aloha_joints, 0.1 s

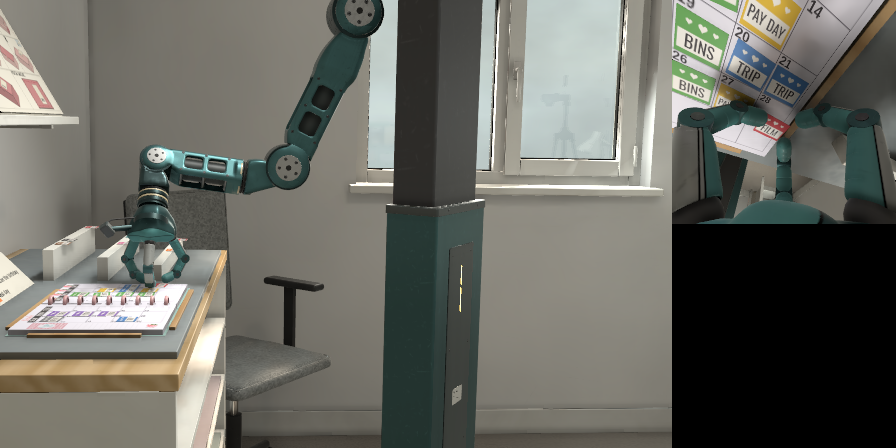R joints -41 18 80 37 -94 99, 346 311 881, 3 -5 -100, 60 -80 5, 35, tips 0 -29 136, 20 12 137, -22 13 136. Torso joints 794. Base. Camera -799 1478 1205, 52 -84 -12, -85 -53 2
[-0.720, 0.310, 1.399, 0.645, -1.637, 1.721, 0.24, 0.000, -0.029, 0.136, 0.020, 0.012, 0.137, -0.022, 0.013, 0.136, 0.794, 0.000, 0.000, 0.000]

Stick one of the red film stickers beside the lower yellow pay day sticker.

[-0.720, 0.311, 1.395, 0.643, -1.634, 1.720, 0.22, 0.000, -0.027, 0.138, 0.020, 0.011, 0.137, -0.021, 0.012, 0.136, 0.794, 0.000, 0.000, 0.000]
